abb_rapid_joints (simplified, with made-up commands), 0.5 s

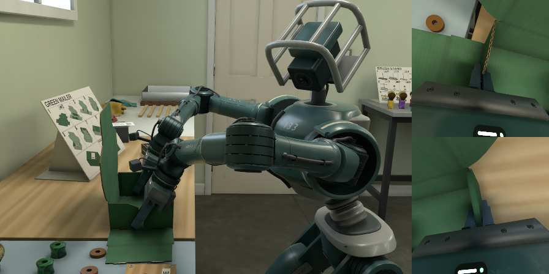R joints 101 33 -103 106 69 -73 78, 528 -108 29, 48 0 -88, 0 -100 0, 9. L joints 109 35 -114 111 68 -66 84, 518 123 23, 52 0 -85, 0 -100 1, 3. Torso joints 270. Base. Camera 462 1113 481, -11 -97 -23, -99 11 2
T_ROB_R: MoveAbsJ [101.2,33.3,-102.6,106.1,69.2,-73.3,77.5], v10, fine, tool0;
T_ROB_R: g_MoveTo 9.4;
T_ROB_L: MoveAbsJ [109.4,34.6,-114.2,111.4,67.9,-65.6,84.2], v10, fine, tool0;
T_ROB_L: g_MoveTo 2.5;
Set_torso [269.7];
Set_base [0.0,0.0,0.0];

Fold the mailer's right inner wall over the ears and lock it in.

T_ROB_R: MoveAbsJ [99.7,33.4,-103.5,106.0,68.0,-72.0,77.4], v30, fine, tool0;
T_ROB_R: g_MoveTo 8.5;
T_ROB_L: MoveAbsJ [109.2,34.9,-114.3,111.8,67.0,-65.2,84.8], v10, fine, tool0;
T_ROB_L: g_MoveTo 0.1;
Set_torso [268.3];
